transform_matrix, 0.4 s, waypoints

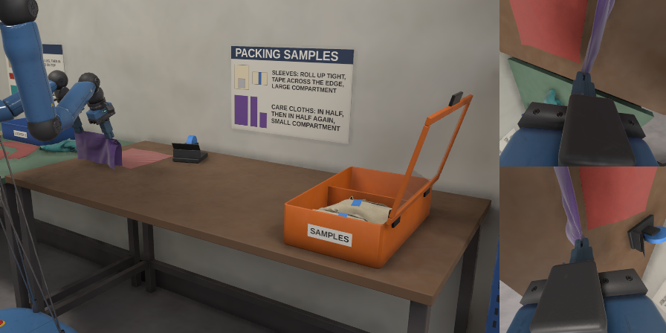R 503 -74 149, 34 0 -94, 94 0 34, 2. L 504 109 148, 34 0 -94, -94 -1 -34, 2. Base. Camera -803 -1603 560, 80 53 -27, 55 -83 0
right matrix: 0.002 0.941 0.339 0.503 1.000 0.000 -0.005 -0.074 -0.004 0.339 -0.941 0.149; gripper: 0.002
left matrix: 0.008 -0.939 0.345 0.504 -1.000 -0.008 0.001 0.109 0.002 -0.345 -0.939 0.148; gripper: 0.002
base: 0.000 0.000 0.000

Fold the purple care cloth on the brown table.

right matrix: 0.002 0.941 0.339 0.475 1.000 0.000 -0.005 -0.075 -0.004 0.339 -0.941 0.130; gripper: 0.000
left matrix: 0.008 -0.938 0.346 0.475 -1.000 -0.008 0.001 0.109 0.002 -0.346 -0.938 0.130; gripper: 0.000
base: 0.000 -0.001 0.000
